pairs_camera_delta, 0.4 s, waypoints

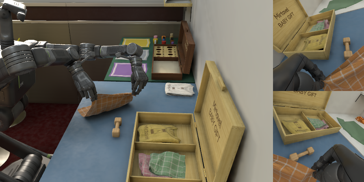R -201 35 1251, 21 81 55, 53 38 -76, 0, tips 15 40 125, 25 48 125, 6 46 125, -10 43 56, -22 42 51. L -12 7 1381, -20 92 35, -48 -40 78, 0, tips 13 -38 125, 24 -49 125, 7 -51 126, -10 -43 56, -22 -42 51. Base. Camera 1561, -1 -88 -47

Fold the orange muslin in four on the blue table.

R: position x=+9 y=+26 z=-5 rotation rx=-0.6 ry=+0.2 rz=-0.4 grip=+1 thumb thumb_x=+5 thumb_y=+34 thumb_z=-17 index index_x=-7 index_y=-16 index_z=-8 middle middle_x=-2 middle_y=-14 middle_z=-10 ring ring_x=+0 ring_y=+0 ring_z=+0 little little_x=+1 little_y=-1 little_z=+1 | L: position x=+11 y=+26 z=-5 rotation rx=-0.5 ry=+0.2 rz=-0.4 thumb thumb_x=+4 thumb_y=-19 thumb_z=-7 index index_x=-2 index_y=+7 index_z=-3 middle middle_x=-1 middle_y=+8 middle_z=-4 ring ring_x=+0 ring_y=+0 ring_z=+0 little little_x=+0 little_y=+0 little_z=+0 | base forward=+0 left=+0 turn_left=+0.0
